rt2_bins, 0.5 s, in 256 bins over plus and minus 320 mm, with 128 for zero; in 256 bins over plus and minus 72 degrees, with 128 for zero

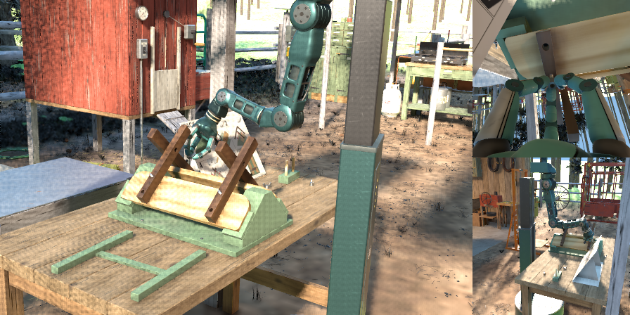R 473 23 161, 17 70 -70, -63 62 47, 12, tips 0 -12 151, 13 8 151, -13 8 151. Base. Camera -315 1778 641, 32 -91 -25, -94 -34 4

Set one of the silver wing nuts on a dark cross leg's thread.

0 129 131 126 129 131 124 255 128 128 128 127 128 127 129 128 127 128 128 128
